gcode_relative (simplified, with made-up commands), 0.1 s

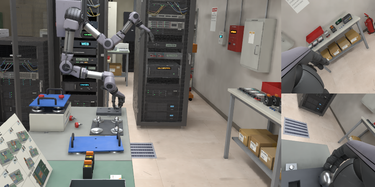R 349 -197 40, 0 0 -100, 69 72 0, 39, tips 15 20 124, 23 74 126, 5 74 125, -11 40 66, -27 37 59. L 604 168 506, 0 0 -100, -100 0 0, 96, tips 15 12 123, 26 -105 124, 5 -106 125, -16 -106 122, -40 -102 103. Base. Camera 185 -2383 668, 15 96 -23, 99 -14 4

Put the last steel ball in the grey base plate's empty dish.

T1 G91 G1 X-0.1 Y0.4 Z-0.5 A0.0 B0.0 C0.0 S36.5
T1 M100 (index) -0.4 -3.6 -1.0
T1 M100 (middle) 0.0 -1.0 0.0
